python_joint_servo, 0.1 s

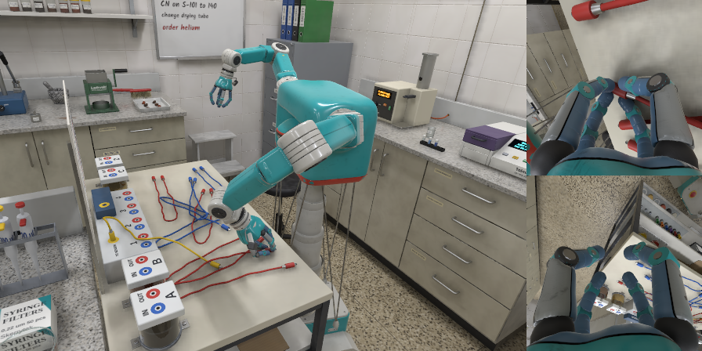R joints 75 119 -63 132 105 -73 -55, 331 -435 245, 29 0 -96, 0 100 0, 34, tips 0 -24 124, 24 0 123, 0 24 123, -24 0 123. L joints 88 67 -120 102 -59 77 74, 289 373 17, -63 2 -77, 58 67 -46, 12, tips 0 16 120, 8 0 124, 0 -10 123, -16 0 120. Torso joints 505. Base. Camera 528 1143 649, -24 -87 -44, -97 24 4
right.servo_j([1.304, 2.068, -1.093, 2.307, 1.839, -1.276, -0.964])
right.gripper.move(0.034)
right.move_thumb(0.000, -0.024, 0.124)
right.move_index(0.024, 0.000, 0.123)
right.move_middle(0.000, 0.024, 0.123)
right.move_ring(-0.024, 0.000, 0.123)
left.servo_j([1.529, 1.178, -2.098, 1.781, -1.028, 1.349, 1.300])
left.gripper.move(0.012)
left.move_thumb(0.000, 0.016, 0.120)
left.move_index(0.008, 0.000, 0.124)
left.move_middle(0.000, -0.010, 0.123)
left.move_ring(-0.016, 0.000, 0.120)
torso.move(0.505)
base.move(0.000, 0.000, 0.000)

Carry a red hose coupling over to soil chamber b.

right.servo_j([1.306, 2.061, -1.090, 2.305, 1.838, -1.281, -0.959])
right.move_index(0.024, 0.000, 0.124)
right.move_ring(-0.024, 0.000, 0.124)
left.servo_j([1.521, 1.174, -2.100, 1.773, -1.029, 1.344, 1.295])
left.gripper.move(0.000)
left.move_thumb(0.000, -0.014, 0.095)
left.move_index(-0.035, 0.000, 0.067)
left.move_middle(0.000, 0.033, 0.069)
left.move_ring(0.024, 0.000, 0.079)
